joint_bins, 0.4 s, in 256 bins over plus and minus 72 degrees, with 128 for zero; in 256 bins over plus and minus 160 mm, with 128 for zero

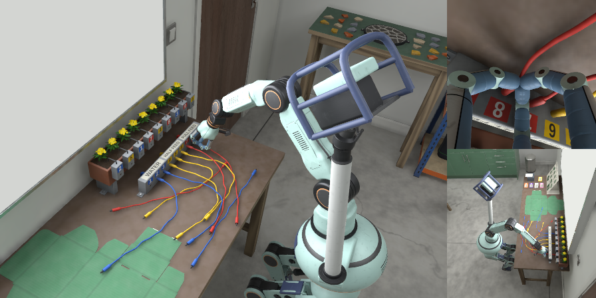R joints 19 32 92 28 25 -136, 587 -171 22, 40 2 -92, -7 100 -1, 0, tips 0 -11 133, 6 3 134, -3 3 134. Torso joints 137. Base. Camera -55 1090 1228, 29 -70 -65, -89 -44 8

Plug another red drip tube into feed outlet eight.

128 127 131 131 126 124 60 128 128 128 129 129 129 128 128 128 128 128 128 128
